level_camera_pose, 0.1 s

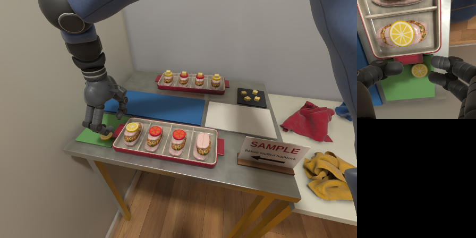R -227 393 418, 1 100 -1, -38 -1 -93, 43, tips 0 -34 158, 15 32 160, -15 32 160. Base. Head -2 41. Camera 475, 0 66 75, 100 0 0
R443598354501600499462499407043t500500500i500500500m500500500 B500500500 E500500

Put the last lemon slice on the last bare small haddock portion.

R434604356500600500465500406043
